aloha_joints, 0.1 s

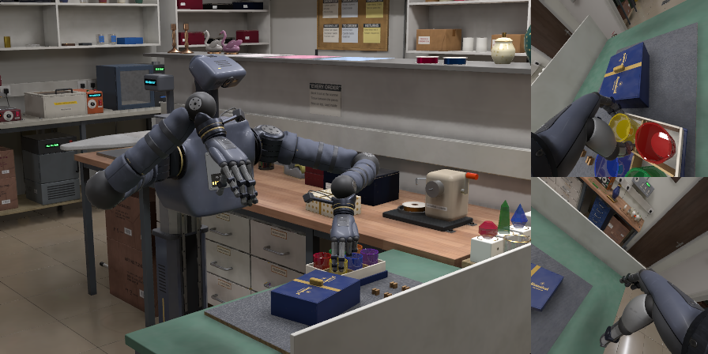R joints 84 55 -45 103 69 -102 36, 549 -308 356, 0 0 -100, 100 0 0, 96, tips 15 -12 123, 21 106 124, 4 106 125, -13 107 122, -28 104 102. L joints 69 49 -80 115 62 -56 22, 498 100 81, 0 0 -100, -68 73 0, 49, tips 15 -12 124, 24 -76 125, 6 -77 126, -10 -43 56, -22 -42 51. Torso joints 698. Base. Camera 1796 -1343 737, -73 66 -21, 67 74 -1
[1.205, 0.849, -1.392, 2.004, 1.090, -0.969, 0.379, 0.51, 0.015, -0.012, 0.124, 0.024, -0.076, 0.125, 0.006, -0.077, 0.126, -0.010, -0.043, 0.056, -0.022, -0.042, 0.051, 1.466, 0.958, -0.789, 1.790, 1.198, -1.775, 0.629, 1.00, 0.015, -0.012, 0.123, 0.021, 0.106, 0.124, 0.004, 0.106, 0.125, -0.013, 0.107, 0.122, -0.028, 0.104, 0.102, 0.698, 0.000, 0.000, 0.000]

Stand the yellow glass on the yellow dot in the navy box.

[1.251, 0.842, -1.375, 2.009, 1.149, -1.004, 0.359, 0.63, 0.015, -0.008, 0.124, 0.024, -0.083, 0.125, 0.006, -0.084, 0.126, -0.010, -0.041, 0.058, -0.021, -0.040, 0.053, 1.465, 0.960, -0.788, 1.791, 1.199, -1.775, 0.628, 1.00, 0.015, -0.012, 0.123, 0.021, 0.106, 0.124, 0.004, 0.106, 0.125, -0.013, 0.107, 0.122, -0.028, 0.104, 0.102, 0.698, 0.000, 0.000, 0.000]
